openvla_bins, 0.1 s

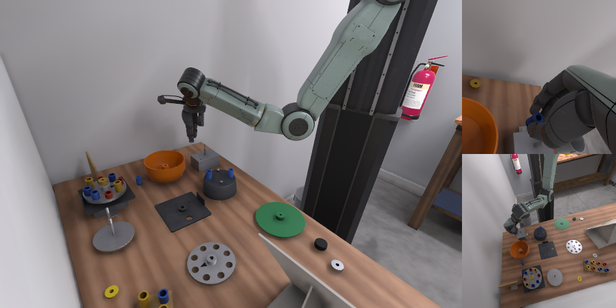R -154 -73 959, -4 87 49, -7 -49 87, 11, tips 20 43 148, 30 73 149, 8 72 149, -13 51 68. Base. Camera 1401, 3 -88 -48

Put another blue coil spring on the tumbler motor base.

139 135 116 129 117 122 0 128 128 128 128 128 128 128 128 128 128 128 128 128 128 128
